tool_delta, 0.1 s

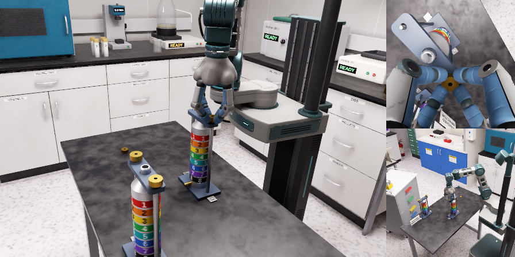R 64 317 776, 0 100 0, 59 0 -80, 19, tips 0 -19 154, 18 0 155, 0 18 155, -19 0 155. Base. Camera 573, 2 42 91, 100 -4 0

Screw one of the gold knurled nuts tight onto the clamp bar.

R500499500500500555485t500517491i470500480m500470480r530500480 B500500500
